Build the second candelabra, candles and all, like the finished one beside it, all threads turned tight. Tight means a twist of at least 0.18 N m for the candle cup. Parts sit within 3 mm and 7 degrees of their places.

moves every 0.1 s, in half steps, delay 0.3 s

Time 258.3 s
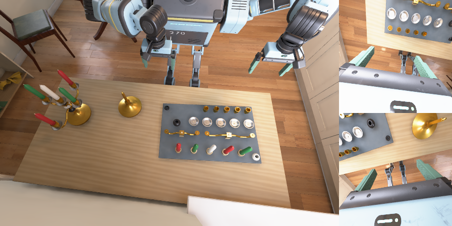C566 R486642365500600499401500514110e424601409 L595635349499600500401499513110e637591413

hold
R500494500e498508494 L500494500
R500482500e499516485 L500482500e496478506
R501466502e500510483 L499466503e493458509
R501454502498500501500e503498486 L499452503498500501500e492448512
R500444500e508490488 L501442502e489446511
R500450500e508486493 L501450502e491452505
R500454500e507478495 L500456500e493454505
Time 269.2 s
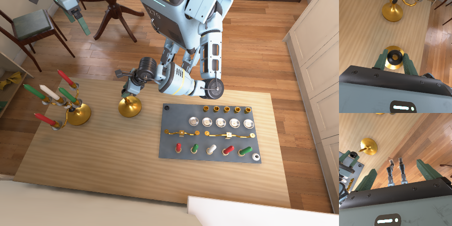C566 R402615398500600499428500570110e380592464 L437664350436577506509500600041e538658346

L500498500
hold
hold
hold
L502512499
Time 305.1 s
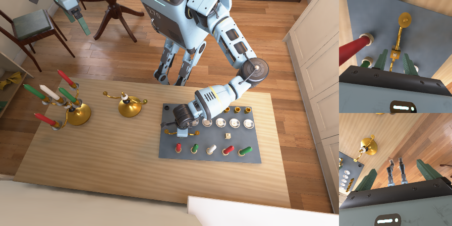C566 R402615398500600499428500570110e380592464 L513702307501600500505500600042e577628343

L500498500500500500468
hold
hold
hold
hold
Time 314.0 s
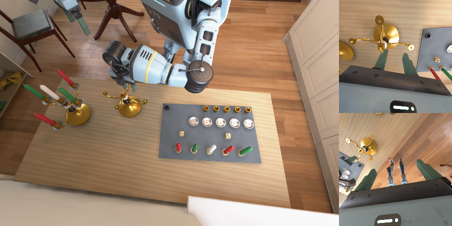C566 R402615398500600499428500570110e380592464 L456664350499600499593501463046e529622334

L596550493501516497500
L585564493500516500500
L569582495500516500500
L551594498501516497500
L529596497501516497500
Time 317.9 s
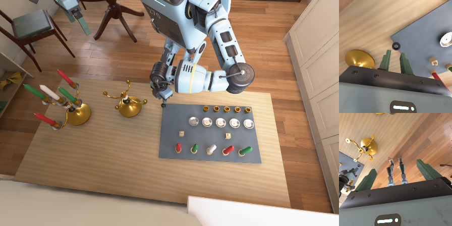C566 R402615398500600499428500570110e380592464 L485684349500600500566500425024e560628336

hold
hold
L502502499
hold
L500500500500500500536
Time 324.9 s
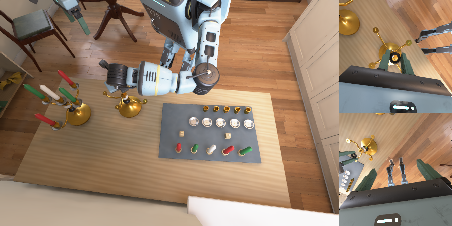C566 R402615398500600499428500570110e380592463 L437661353472587541582499557028e529624334

hold
hold
hold
hold
L500514500
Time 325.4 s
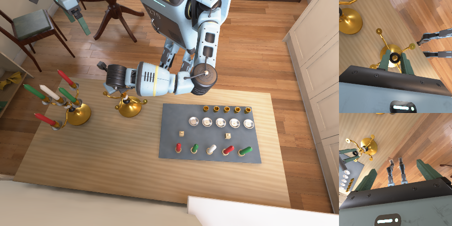C566 R402615398500600499428500570110e380593463 L436663353470586540580500560028e528625335

L498528501
L498534501
L498532501
L500528500
L500522500
L500518500
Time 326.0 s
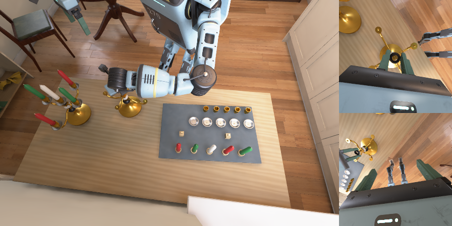C566 R402615398500600499428500570110e380593464 L435669353470586540580500560028e528628335

L500516500
L500516500
L500514500
L500512500
L500508500
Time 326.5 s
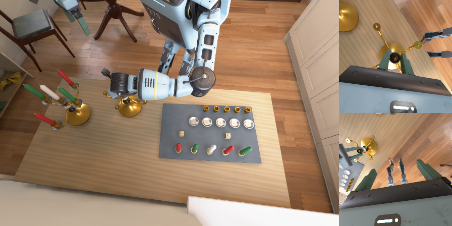C566 R402615398500600499428500570110e380593464 L435674353470586540580500560028e528631336

hold
hold
L500502500498500501516
hold
hold
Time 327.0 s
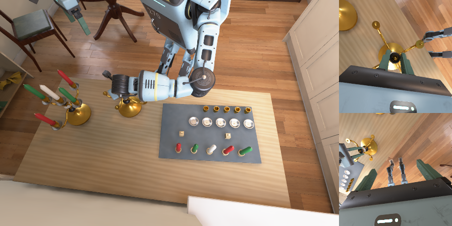C566 R402615398500600499428500570110e380593464 L435676353470586540580500560028e528632336

hold
hold
hold
L500486500
L504472499500498500500e504480494
L521464492498488494500
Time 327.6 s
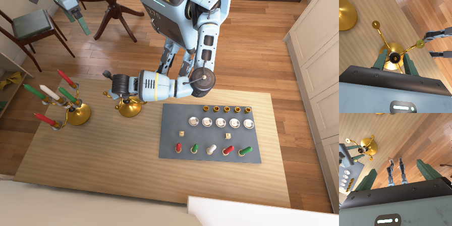C566 R402615398500600499428500570110e380593464 L435676353470587540580500560044e528632336

L544468485494476490500
L570490477491472488500
L594518470493470488500
L603532467494470485500
L603532467494472485522e591488508
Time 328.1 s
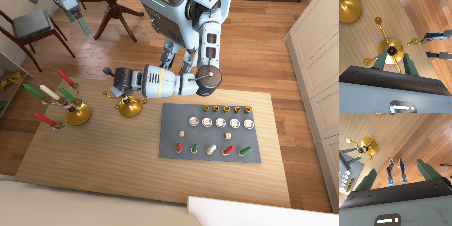C566 R402614398500600499428500570110e380593463 L444670350470590532570499571044e537626334

L604532469494472485500
L604530469494470485500
L604532471494470485500
L604530469494472485500
L604530469494472485500
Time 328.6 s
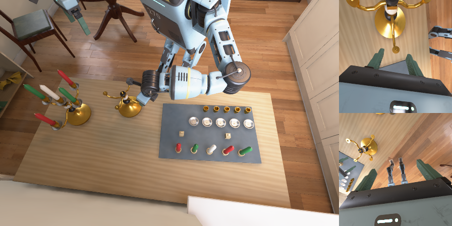C566 R402615398500600499428500570110e380593463 L470677342474595520550495587066e558624335

L604530469494470485500
L604532471494470485500
L604530471494472485500
L606530470494472485500
L603532471494470485500
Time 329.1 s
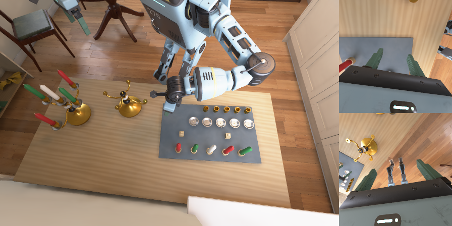C566 R402615398500600499428500570110e380593463 L498686334484598509523495597066e579622343

L587540475495470487500
L567548480495474487500
L541546489498480490500
L516534496500488494500
L502518499499494496500
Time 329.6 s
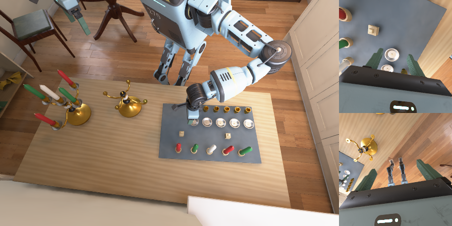C566 R402615398500600499428500570110e380593463 L524695326495600501495499600066e594617352

L500506500499498498500
hold
hold
hold
L504510500
L509522501
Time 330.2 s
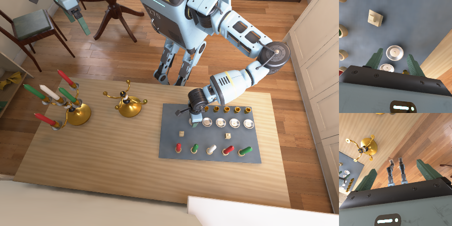C566 R402615398500600499428500570110e380593463 L528701325500600500487500599066e594618352

L511530502
L509532501
L504526500
L500514500
L500504500
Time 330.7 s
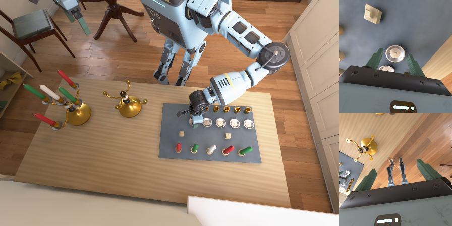C566 R402615398500600499428500570110e380593463 L530706326500600500487500599066e594618352

hold
L500500500500500500482
hold
hold
hold
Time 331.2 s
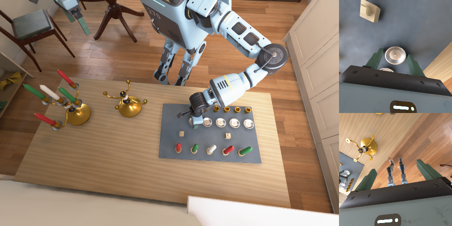C566 R402615398500600499428500570110e380593463 L530709326500600500487500599066e593619352

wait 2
L500486500
L500472500500496500500
L496450501500486500500
L486432503500476500500
L468426506500470500500
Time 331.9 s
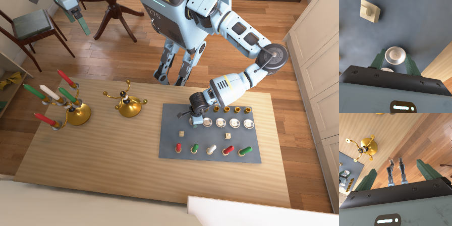C566 R402615397500600499428500570110e380593463 L530707325500600500487500599052e594618352

L449432511500466500500
L428446515500464500500
L413458519500464500500e443512458
L405466520501464502500e429514455
L400466519499466503500e421516456
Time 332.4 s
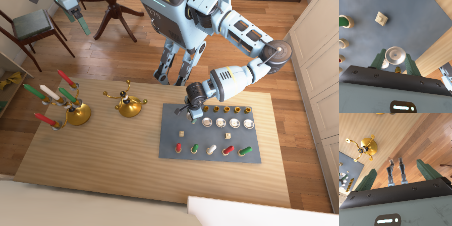C566 R402615398500600499428500570110e380593463 L522690327500600500462500593052e591618350

L402472523500466500500e415518458
L402470523500466500500e410514462
L401468521501466502500e406510468
L401468521499466503500e406506474
L402470523499466503500e402504480
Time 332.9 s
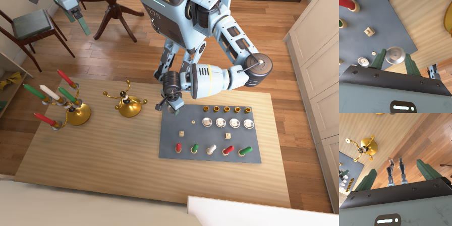C566 R402615398500600500428500570110e380593463 L498682333500600500437500578052e574621340

L402470523501466502500e400500485
L402470523501464502500e398498492
L401470521500464500500e399494498
L401470521498466501500
L404472522500468500500
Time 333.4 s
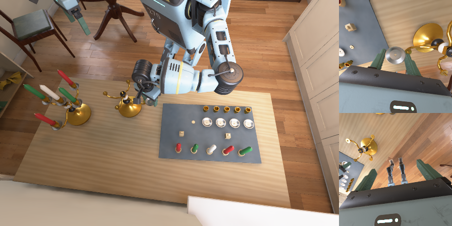C566 R402615398500600499428500570110e380593463 L471673339500600500416500554052e547623334

L409470520501468502500
L419474518499472503500
L441482514499480503500
L462488508500488500500
L484496502500494500500
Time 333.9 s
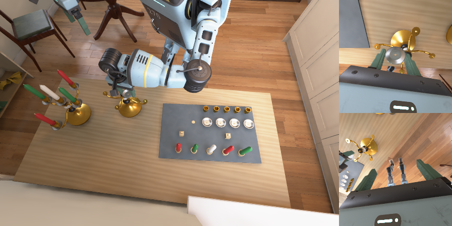C566 R402615398500600499428500570110e380593463 L445665345501600500403500524052e520621336

hold
hold
hold
hold
L501508508
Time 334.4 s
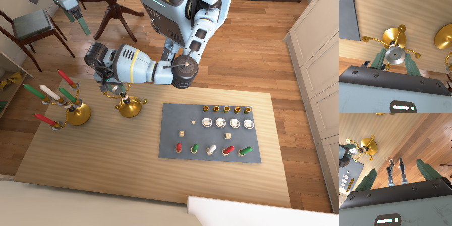C566 R402615398500600499428500570110e380593463 L436663347500600500401500513052e511619339

L503518514
L506528517
L507530519e508510499
L505526513
L503520507
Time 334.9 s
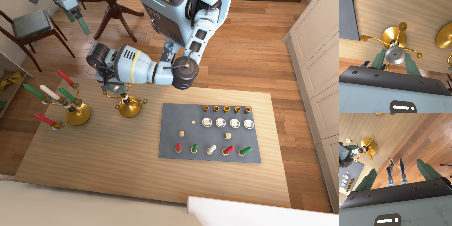C566 R402615398500600499428500570110e380593464 L436666349500600500401500514052e511622339

L501518502
L498514501
L498512501
L500512500
L500510500
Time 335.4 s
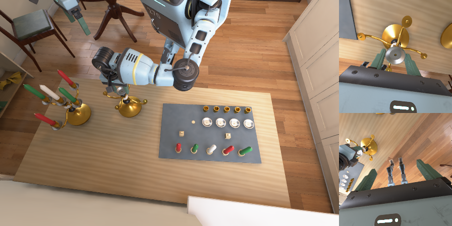C566 R402615398500600499428500570110e380592464 L437671351500600500401500514052e512623339

L502508499
L500504500
L500502500
hold
hold
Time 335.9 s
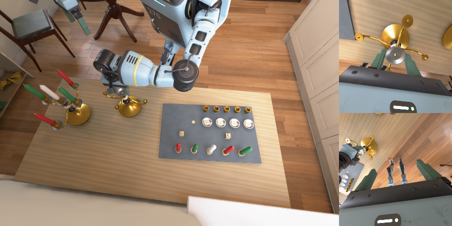C566 R402615398500600499428500570110e380592464 L437674351500600500401500514052e512625339

L500502500500500500513
hold
hold
hold
hold
hold
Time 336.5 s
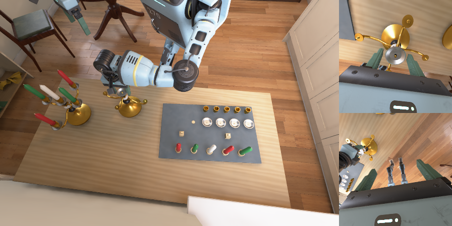C566 R402615398500600499428500570110e380592464 L437674351500600500401500514065e512625339

L500484500
L502468499
L516444498500504500500
L535432497500506500500
L566454494500508500500
L594494494500508500478e588496477
L606522491500508500500e604506481
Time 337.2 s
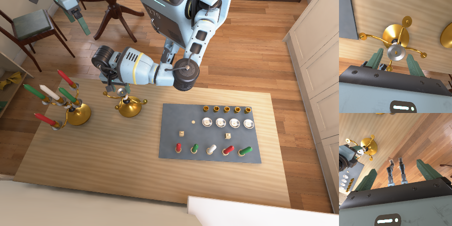C566 R402615398500600499428500570110e380592464 L438668351500600500401500515065e513622338

L606534491500506500500e605512489
L604536492500506500500e611512498
L605540494501506497500
L604538492501506497500
L604540492502506499500
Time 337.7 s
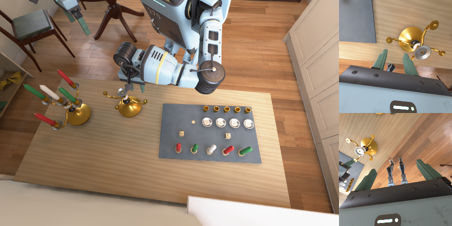C566 R402614397500600499428500570110e380592464 L462665349499600499402500521043e536621333

L604538492500506500500
L604538492499508498500
L604538492499508498500
L604538492500506500500
L605540494502506499500
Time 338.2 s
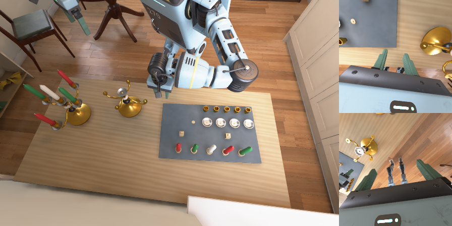C566 R402615397500600499428500570110e380593464 L494677347500600500404500528043e573622340

L605540494501506497500
L604538492499506498500
L604536492500506500500
L600536493502506499500e559464565
L590534493502506499500
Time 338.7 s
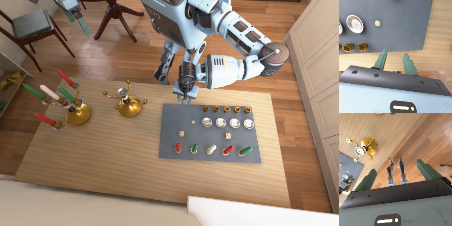C566 R402615398500600499428500570110e380592464 L522688345500600500406500534043e598614355

L565524496500504500500
L542514499499502498500
L518506497499502498500
hold
hold
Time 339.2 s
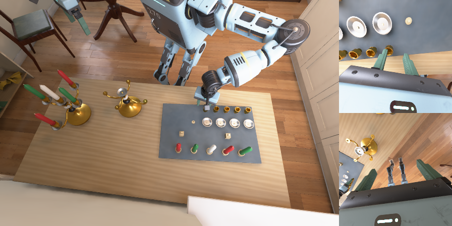C566 R402615398500600499428500570110e380593464 L545696343500600500407500538043e609606368

L500500500
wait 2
L504508500
L507518502
L510532503
L508540503
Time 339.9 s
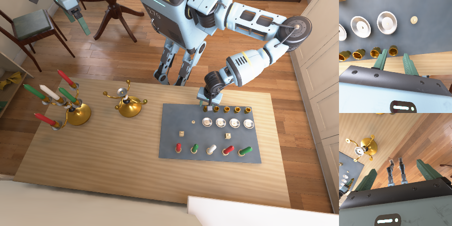C566 R402615398500600499428500570110e380592464 L546696343500600500408500539043e609606368

L504538500
L500528500
L500516500
L500508500
hold
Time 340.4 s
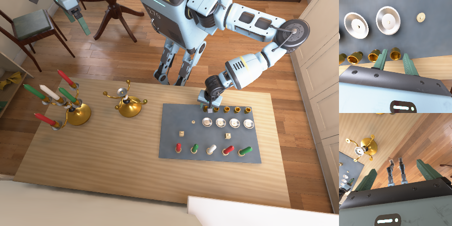C566 R402615397500600499428500570110e380592464 L548705343500600500408501539043e607608366

hold
L500500500501500502476
hold
L500500500500500500500
hold
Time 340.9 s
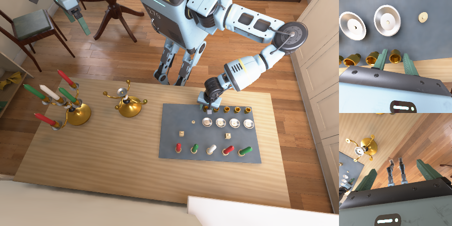C566 R402615398500600499428500570110e380592464 L548707343500600500408500539043e607608365

hold
hold
L500486500
L498470501500498500500
L489454500500490500500
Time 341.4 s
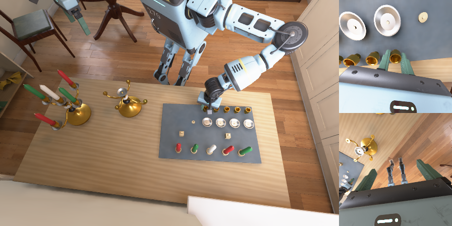C566 R402615398500600499428500570110e380592464 L548707343500600500408500539028e607608365

L473444502500480500500
L439448504500470500500
L408458506500466500500
L394462504500464500500
L393464505498464501500
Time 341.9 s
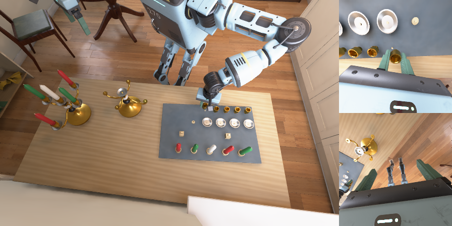C566 R402614398499600499428500570110e380592464 L541695344500600500403500525028e607607365

L393464505499466503500
L393464507501466502500
L393464507501464502500e405528438
L393464505498464501500
L394464504498464501500
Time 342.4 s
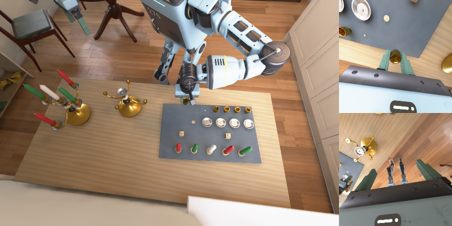C566 R402615398499600499428500570110e380592463 L515686345500600500400500497028e593617351

L395464506501464502500
L394464509501466502500
L393464507499466503500
L393466507501464502500
L393464507501464502500e392492492
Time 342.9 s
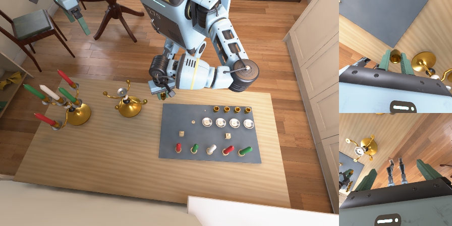C566 R402614398499600499428500570110e380593463 L486676347500600500407500464028e565623337

L394464509500466500500e390484499
L396464508498466501500
L401468506499468503500
L410468505499470503500
L433476504500478500500
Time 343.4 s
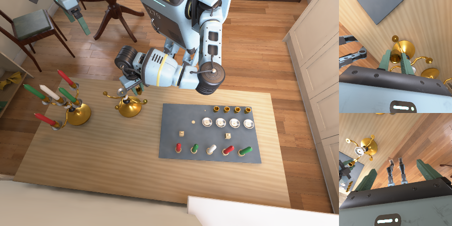C566 R402615398500600499428500570110e380593463 L454666349501600500426501433028e528622334

L458486503500486500500
L481494501
hold
hold
hold
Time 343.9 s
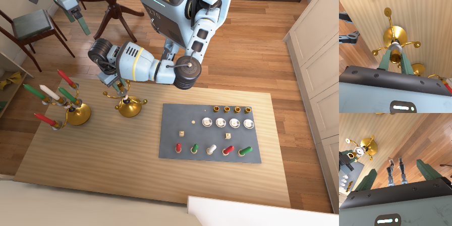C566 R402615398500600499428500570110e380593463 L438661350501600500439500421028e512619338

hold
L497508503
L495518504
L493522505
L493522505
L495518504
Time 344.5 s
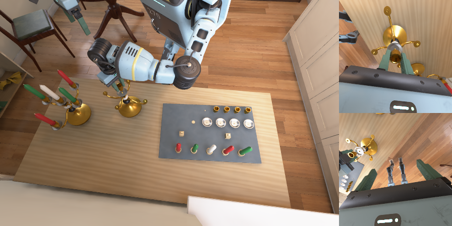C566 R402615398500600499428500570110e380593464 L438662351500600500439500421028e512620338

L498516501
L500514500
L500512500
L500508500
L500508500
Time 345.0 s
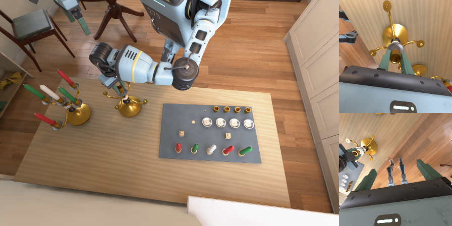C566 R402615398500600499428500570110e380593464 L437667351500600500439500421028e511622339

hold
hold
L500502500500544500500e501490497
L500502500500588500500
L500502500500606500500
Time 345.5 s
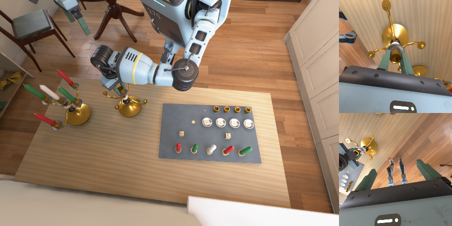C566 R402615397500600499428500570110e380592464 L437669351501600500439500421028e511624339

L500502500499606498500
L500502500499606498500
L500502500499606498500e500492500
L500502500499608498500
L501502502499608498500
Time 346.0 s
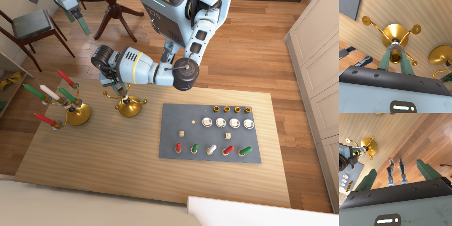C566 R402615398500600499428500570110e380593463 L437669351500600500400500490027e512622338

L501502502499606496500
L501502502499606496500e496492500
L501502502499608496500
L501502502499608496500
L501502502499606496500
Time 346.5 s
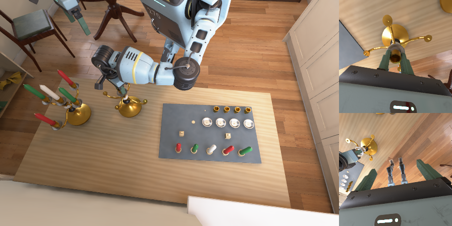C566 R402615397500600499428500570110e380593464 L437669351499600500430499572027e512621338

L499502503499606498500e498492501
L499502503497608499500
L501502502497608499500
L501502502497606499500
L501502502497602499500
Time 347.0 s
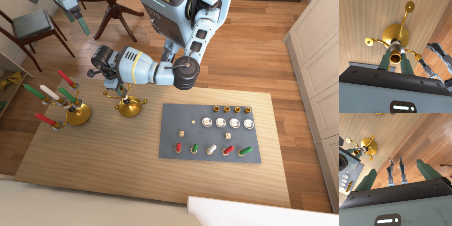C566 R402614397500600499428500570110e380592463 L437669351499600501532499595027e512619338

L501502502499578498500e498492501
L501502502499552498500
L501502502499538498500
L501502502499534498500
L501502502500534500500
